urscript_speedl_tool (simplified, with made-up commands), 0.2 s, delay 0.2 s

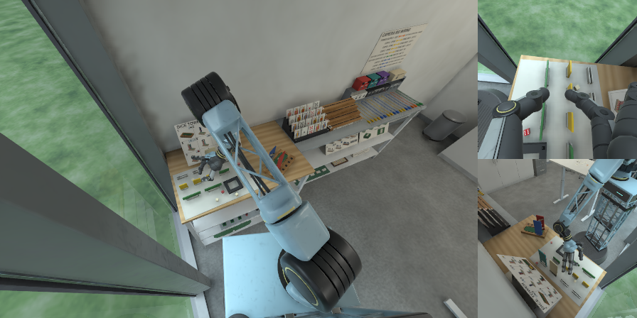R -214 925 582, -62 75 -25, -42 -5 91, 29, tips 0 -27 176, 30 125 157, 0 25 178, -30 125 157. Camera 1087, 0 80 60, 100 0 0

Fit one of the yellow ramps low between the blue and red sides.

speedl(in_tool([0.018, 0.069, 0.201, -0.09, 0.31, 0.06]), a=5)
rq_move(207)
set_thumb([0.000, 0.000, 0.000])
set_index([0.000, 0.000, 0.000])
set_middle([0.000, 0.000, 0.000])
set_ring([0.000, 0.000, 0.000])
